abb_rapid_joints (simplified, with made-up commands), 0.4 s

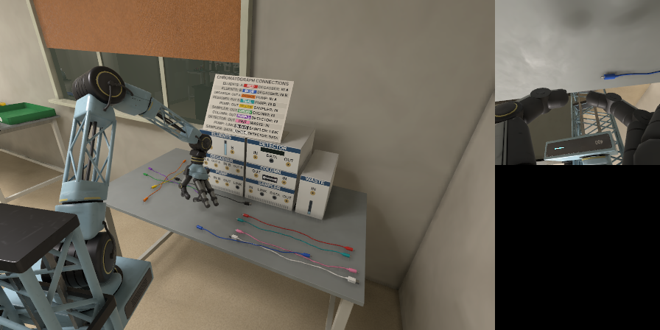R joints -21 36 -42 107 21 70 83, 574 -101 94, -38 7 -92, -39 -91 9, 25, tips 0 -25 158, 30 124 157, 0 23 160, -30 125 157. Torso joints 396. Base. Camera -340 -492 774, 88 13 -45, 16 -99 4
MoveAbsJ [-20.7,35.8,-42.0,106.9,20.6,70.5,82.9], v10, fine, tool0;
g_MoveTo 24.6;
Set_thumb [0.0,-25.2,157.8];
Set_index [30.3,124.5,156.9];
Set_middle [0.0,22.7,160.1];
Set_ring [-30.3,124.7,157.0];
Set_torso [395.6];
Set_base [0.0,0.0,0.0];

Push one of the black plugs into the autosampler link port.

MoveAbsJ [-24.3,35.3,-36.3,104.0,9.0,66.9,65.6], v150, fine, tool0;
g_MoveTo 24.5;
Set_thumb [0.0,-24.7,157.9];
Set_middle [0.0,22.6,160.0];
Set_ring [-30.3,124.1,157.5];
